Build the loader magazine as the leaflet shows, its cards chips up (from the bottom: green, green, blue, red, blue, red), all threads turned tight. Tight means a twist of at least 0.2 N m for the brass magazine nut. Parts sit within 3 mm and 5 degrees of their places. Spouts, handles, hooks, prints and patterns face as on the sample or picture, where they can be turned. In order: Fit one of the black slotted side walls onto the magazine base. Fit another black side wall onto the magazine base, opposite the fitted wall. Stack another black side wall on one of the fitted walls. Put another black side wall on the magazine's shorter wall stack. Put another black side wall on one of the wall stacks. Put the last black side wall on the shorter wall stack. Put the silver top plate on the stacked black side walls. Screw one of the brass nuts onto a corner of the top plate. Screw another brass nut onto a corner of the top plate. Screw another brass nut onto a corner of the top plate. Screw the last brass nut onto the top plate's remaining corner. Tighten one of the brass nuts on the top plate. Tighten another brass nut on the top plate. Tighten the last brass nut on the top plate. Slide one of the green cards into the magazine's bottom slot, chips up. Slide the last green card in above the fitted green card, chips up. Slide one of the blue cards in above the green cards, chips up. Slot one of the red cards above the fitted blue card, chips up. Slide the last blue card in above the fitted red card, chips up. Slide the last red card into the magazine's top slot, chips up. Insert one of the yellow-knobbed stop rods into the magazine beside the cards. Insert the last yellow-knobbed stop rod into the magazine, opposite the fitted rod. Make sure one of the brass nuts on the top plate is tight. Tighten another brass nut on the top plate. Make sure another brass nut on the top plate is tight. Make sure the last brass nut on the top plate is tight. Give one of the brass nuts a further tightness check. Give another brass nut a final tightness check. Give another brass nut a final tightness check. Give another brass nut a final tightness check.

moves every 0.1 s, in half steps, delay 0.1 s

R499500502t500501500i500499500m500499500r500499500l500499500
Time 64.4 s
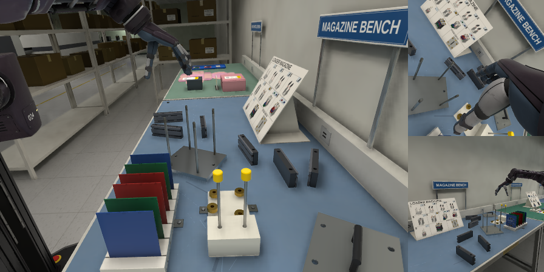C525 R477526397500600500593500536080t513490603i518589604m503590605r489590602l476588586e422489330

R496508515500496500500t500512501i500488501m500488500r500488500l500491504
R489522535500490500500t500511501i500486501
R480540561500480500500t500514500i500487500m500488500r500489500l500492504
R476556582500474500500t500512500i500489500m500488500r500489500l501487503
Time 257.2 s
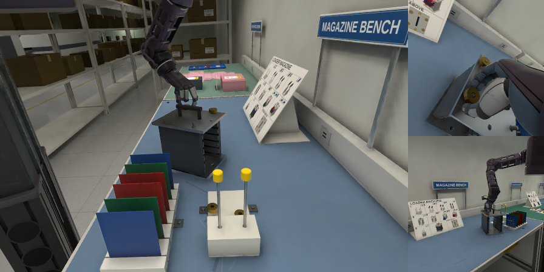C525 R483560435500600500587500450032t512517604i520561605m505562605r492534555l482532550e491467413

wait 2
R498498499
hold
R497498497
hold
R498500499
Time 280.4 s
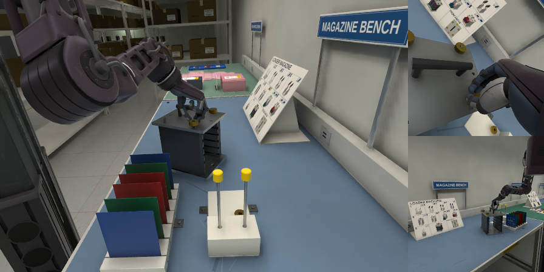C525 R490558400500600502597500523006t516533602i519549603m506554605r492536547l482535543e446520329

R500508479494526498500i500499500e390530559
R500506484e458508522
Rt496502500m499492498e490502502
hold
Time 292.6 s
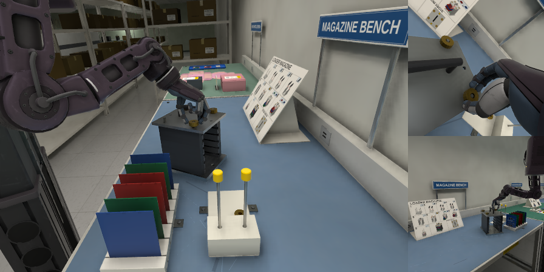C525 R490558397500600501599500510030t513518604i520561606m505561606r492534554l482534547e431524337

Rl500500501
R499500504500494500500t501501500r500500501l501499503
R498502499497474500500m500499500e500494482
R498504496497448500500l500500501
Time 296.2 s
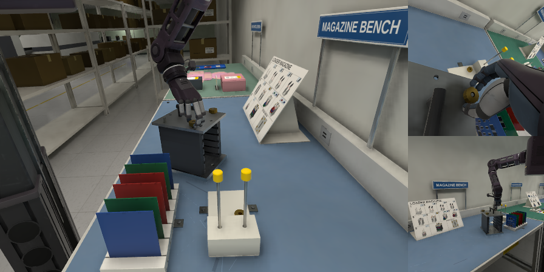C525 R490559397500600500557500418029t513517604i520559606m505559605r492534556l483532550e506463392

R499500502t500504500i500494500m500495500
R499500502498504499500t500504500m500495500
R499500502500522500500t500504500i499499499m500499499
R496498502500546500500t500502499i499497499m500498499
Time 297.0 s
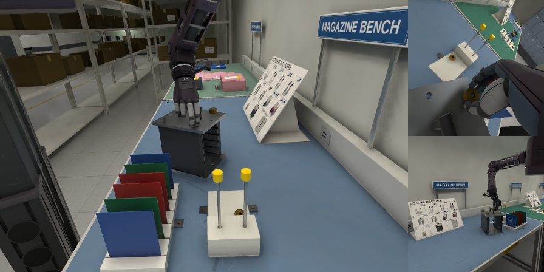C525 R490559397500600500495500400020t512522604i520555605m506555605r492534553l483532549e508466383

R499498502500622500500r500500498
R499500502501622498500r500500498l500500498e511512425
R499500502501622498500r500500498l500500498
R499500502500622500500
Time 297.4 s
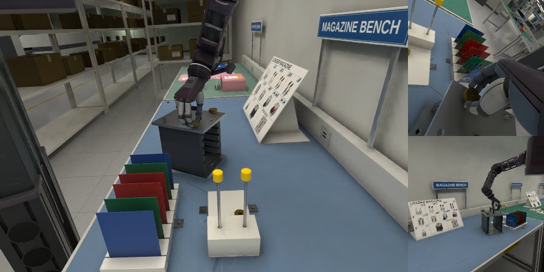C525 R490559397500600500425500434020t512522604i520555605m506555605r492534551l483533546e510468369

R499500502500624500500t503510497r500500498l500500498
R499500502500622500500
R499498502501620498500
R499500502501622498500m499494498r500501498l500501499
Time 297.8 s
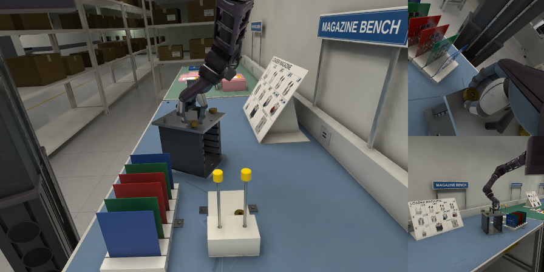C525 R490559397500600499400500508020t513522604i521555605m506555605r492534549l482533544e509471351

R500500500501622498500e479492401
R498500499501618498500
R497498500501590498500
R497498500503560500500r499501499l500501499e485494459
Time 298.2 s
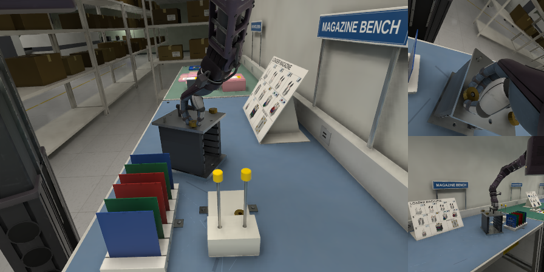C525 R490559397500600499432501573020t513522604i521555605m505555605r492534548l482534544e506469335

R499500502500540500500
R499500502500536500500
R499500502500534497500
R494498500501534498500e504484501
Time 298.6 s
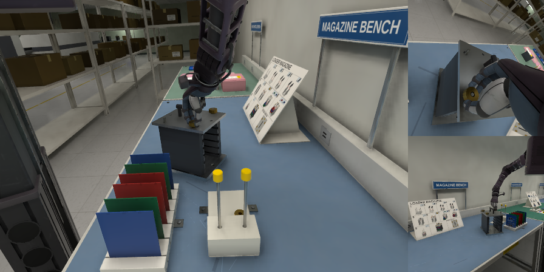C525 R490559397500600499454501589020t514522604i521555605m505555605r491535547l482534543e505467333

R494498500500534500500t500510498r500501500l500501500e488508477
R493500502502540501500
R496500502500548500500
R497498500500554500500
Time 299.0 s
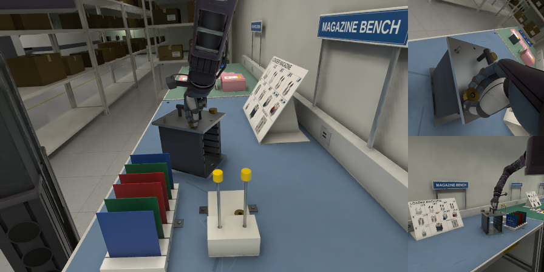C525 R490559397499600500478500597020t512521604i520554605m505554605r491536547l482535543e501472325

R498500499498556499500
R497500500498566499500
R497500500498586499500
R497500500501606498500
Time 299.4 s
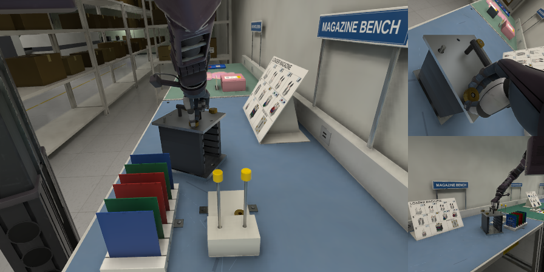C525 R490559397500600499521501598020t512522604i520555605m505555605r491536547l482535543e489483316

R499500502501618498500
R499500502501612498500
R497500500501590498500
R497500500500568497500
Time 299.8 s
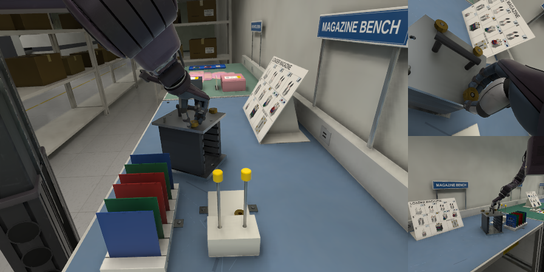C525 R490559397500600500578500562020t513522604i521555605m505555605r491536547l482535543e479497317

R499500502498556499500
R496498507500550500500e443564528
R495494522506540500500e372596534
R497498510503532500500e308608542
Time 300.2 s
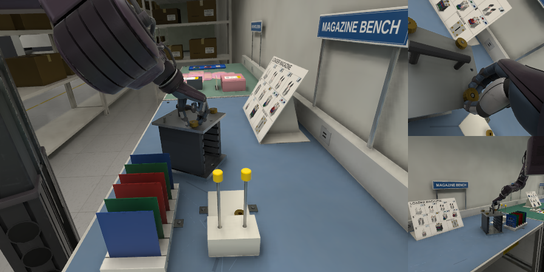C525 R490559398500600501595500533020t511521604i520552605m505554605r491536547l482535543e467509322

R498500496498528499500i499497499m501495498e309588553
R499504489496526499500t502514496i500499500m500492497e352556558
R500504494496524499500e392536560
R500504494497518500500t499511497i499495499e423522551
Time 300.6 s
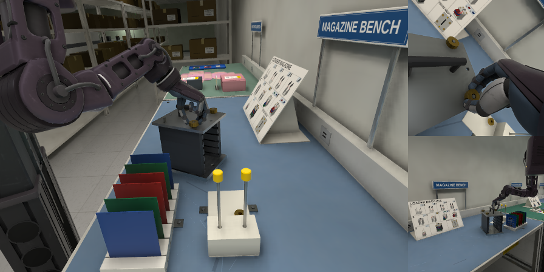C525 R490559398500600501599500515018t515523604i520553605m505556606r491536547l482535543e437522332

hold
hold
R500502497t497510497
hold
R498500499500500500500
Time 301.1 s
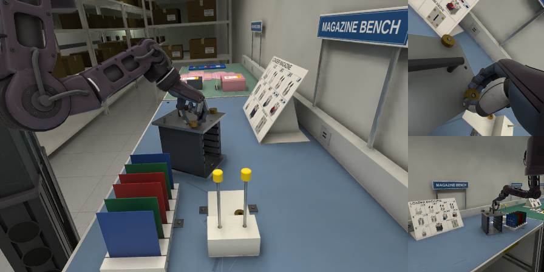C525 R490559397500600500599500511018t515523604i521553605m505556606r491536547l482535543e432523336

Rt495510497m500491497
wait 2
Rt496508498i499495499m500493498
Rt499503499i500498499m500497499
Rt500499500i500501500m500501500
Rt500497500i500503500m500503500
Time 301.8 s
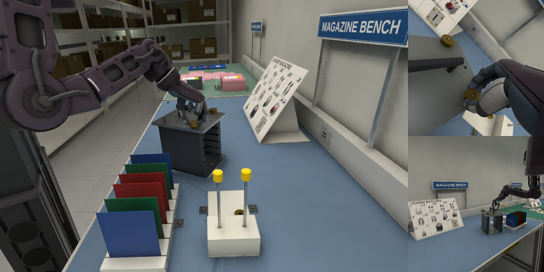C525 R490559397500600500600500510020t515523604i521554605m505556606r491536547l482535543e432524336

R500500500t499495500i499504500m500505500
Rt498494500i499506499m500505499r500500502l500500502
Rt498497500i499505499r500500503l500498504
Ri499503500m500501500r500497504l501497504
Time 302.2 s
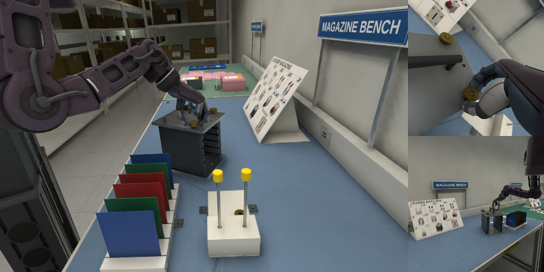C525 R490559396500600500599500510031t514517604i520560605m505561605r491536548l481535544e432524336

R500500506500496500500r500498505l501498504
R499500504500478500500r500500503l500500502e499494486
R499502502500454500500i500499500r500501503l500500502
R500502500500422500500r500500502
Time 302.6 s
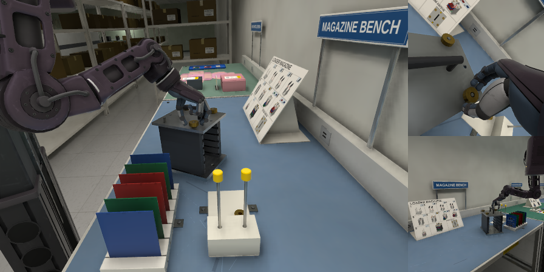C525 R490559397500600500598500518032t513517604i520562605m505562606r492534553l482533548e433522333

R500500500500398500500t499500500r500499502
R502500501500382500500l501500501
R500500503500376500500
R500500503500374500500
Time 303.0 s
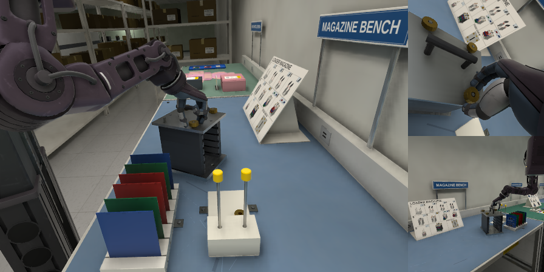C525 R490559397501600499566500575032t513517604i520562605m505562606r492534555l482533550e455509315

R500498503500378503500
R503498500500378503500e625418506
R503498500500380503500
R500498500502378501500
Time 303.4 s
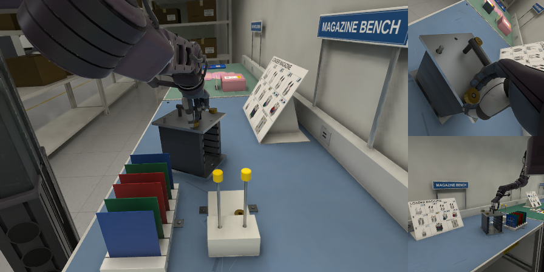C525 R490559397501600499493501600032t512517604i520562605m505562606r492534555l482533550e478494315

R499498502502374501500
R497498503500376503500
R498498506500376503500e560500587
R495498506499374502500e573478596
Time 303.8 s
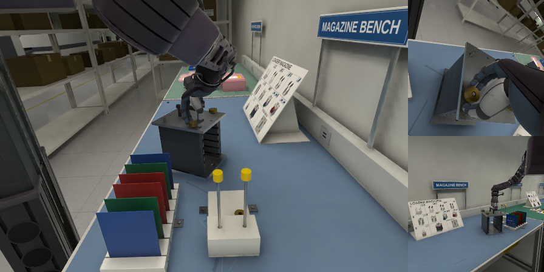C525 R490559397501600500424501565032t512517604i520562605m505562606r492534555l482533550e489495328

R499498504500374500500e580456604
R499498502497376500500e573446609
R499498502497376500500e564442614
R499498502498376499500e554436619
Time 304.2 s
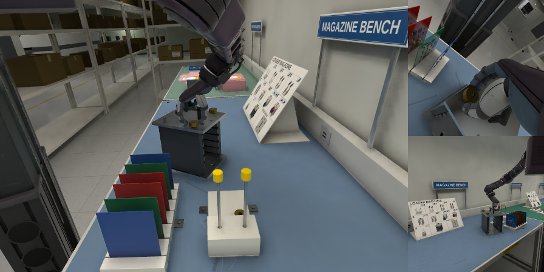C525 R490559397500600500400500490032t512517604i520562605m505562606r492534555l482533550e503486347

R500498500498376499500e543432620
R500498500498376499500e531428628
R497500500497376500500e518420630
R497498500498378499500e504426626
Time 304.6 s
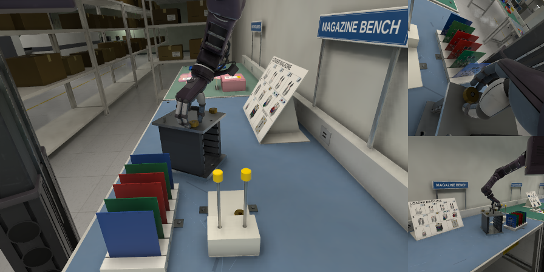C525 R490559397500600501438501421032t512517604i520562605m505562606r492534555l482533550e509472371

R498498499498378499500e493446601
R498498499498378499500
R498498499497380500500
R497498500498398499500e486486548
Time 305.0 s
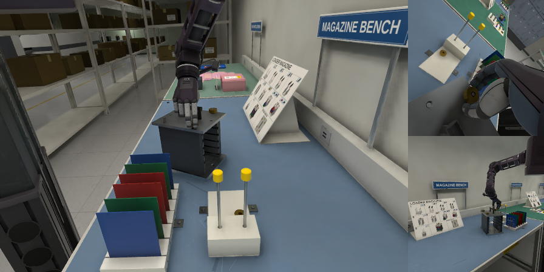C525 R490559397500600500514500401032t512517604i520562605m505562606r492534555l482533550e507465386

R497500500500422500500
R497500503500456500500
hold
hold
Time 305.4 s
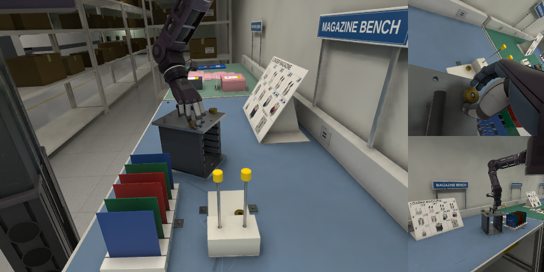C525 R490559397500600500557500418032t512517604i520562605m505562606r492534555l482533550e506463391

hold
R497498500t500504500i500496500m500494499
hold
Rt500504500i500496500m500495500
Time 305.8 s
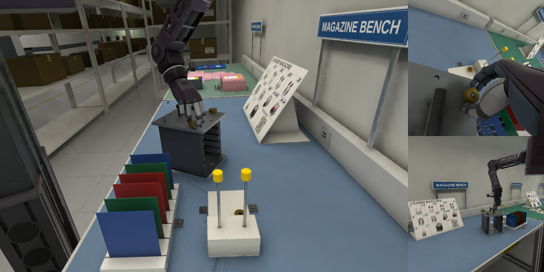C525 R490559397500600500556500417026t513519604i520559605m505558605r492534555l482533550e506463391

R497500500501504498500t500503500i500496500m500496500
R497500500501522498500t500503500i500496500m500496500
R497500500500546500500t500498500i500495500m501500500
R497500500500578500500t500503499i500499499m500498499
